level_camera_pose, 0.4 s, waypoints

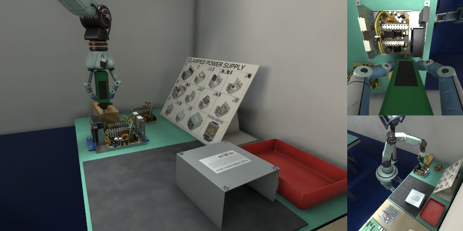R -246 183 774, 1 100 -3, -100 1 9, 40, tips 0 -28 145, 26 16 146, -22 12 145. Base. Camera 330, 0 31 95, 100 -1 0
R439546443501600497400501509040t500500500i500500500m500500500 B500500500

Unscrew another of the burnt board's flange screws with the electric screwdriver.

R439549444501600497400501509025t500529486i465478478m533481477
